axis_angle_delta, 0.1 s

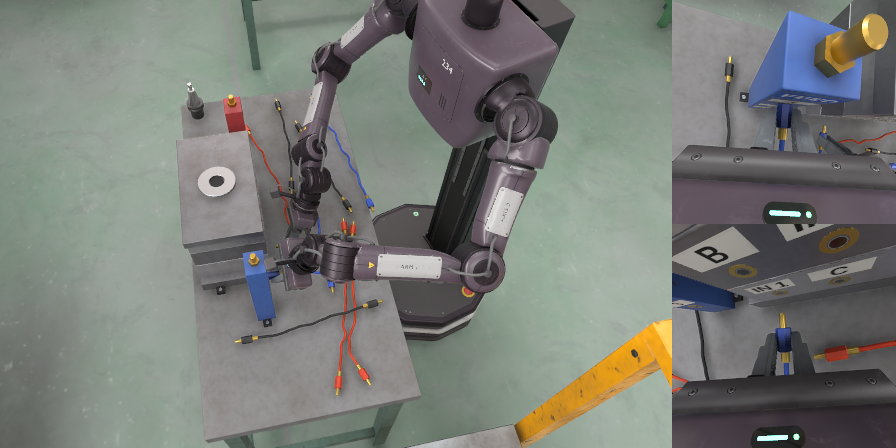R 521 0 65, 50 21 -84, -23 -90 -36, 17. L 606 139 195, 40 -37 -84, -24 -93 29, 17. Base. Camera 750 717 1348, -25 -47 -85, -90 44 1

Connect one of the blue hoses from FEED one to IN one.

right position: -1.0 0.2 0.0; rotation: -0.31 0.93 0.17 0.1; gripper: 0.0
left position: -0.3 0.0 -0.1; rotation: 0.19 0.98 0.05 0.3; gripper: 0.0
